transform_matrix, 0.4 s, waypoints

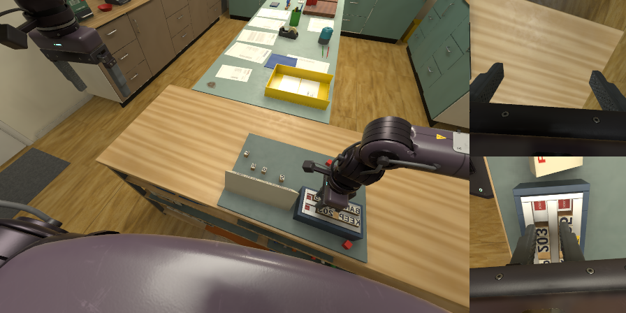R 362 -211 128, 0 1 -100, 99 -16 0, 29. L 432 397 398, 0 0 -100, 0 100 0, 110. Base. Camera 124 12 659, 55 10 -83, 19 -98 0
right matrix: 0.162 0.987 0.002 0.362 0.987 -0.162 0.005 -0.211 0.005 0.001 -1.000 0.128; gripper: 0.029
left matrix: -1.000 0.001 -0.002 0.432 0.001 1.000 -0.001 0.397 0.002 -0.001 -1.000 0.398; gripper: 0.110
base: 0.000 0.000 0.000

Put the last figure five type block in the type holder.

right matrix: 0.086 0.996 0.004 0.425 0.996 -0.086 -0.001 -0.154 -0.001 0.004 -1.000 0.142; gripper: 0.030
left matrix: -1.000 0.001 -0.001 0.433 0.001 1.000 -0.001 0.398 0.001 -0.001 -1.000 0.396
